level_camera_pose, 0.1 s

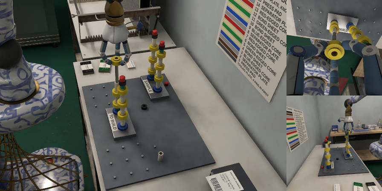R -71 608 863, 1 100 0, -6 0 -100, 33, tips 0 -24 146, 22 12 146, -22 13 146. Base. Camera 913, 3 67 74, 100 -4 0
R482652466501600500494500400033t500500500i500500500m500500500 B500500500

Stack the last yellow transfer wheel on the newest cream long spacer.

R482653466501600500494500400018t500510496i490493496m510492495
